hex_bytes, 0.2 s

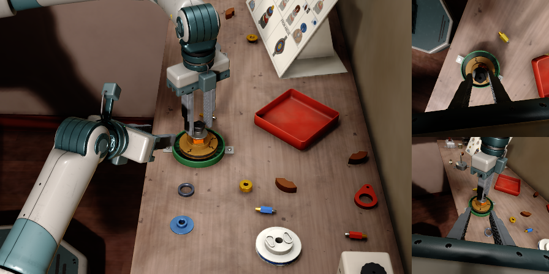R -92 796 916, 40 57 72, 87 0 -49, 46. L -13 873 1042, 0 100 0, 83 0 55, 39. Base. Camera 951, 0 66 75, 100 0 0

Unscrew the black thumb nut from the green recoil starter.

800800800800800800A34800800800800800800FFE800800800
